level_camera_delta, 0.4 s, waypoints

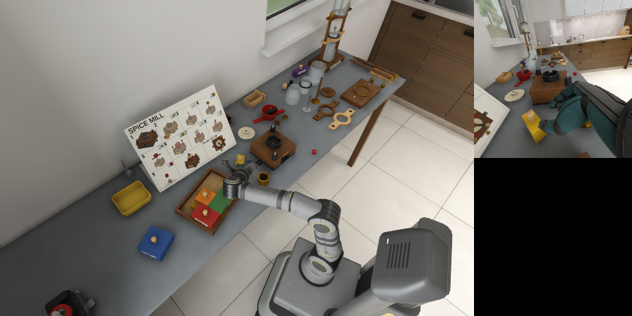R 16 915 690, -28 62 73, 93 0 36, 18, tips 12 18 104, 13 61 105, 6 37 62. Base. Camera 1856, -1 79 62, 100 1 0

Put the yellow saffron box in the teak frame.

R495518529500503500499t500500500i500500500m500500500 B500500500
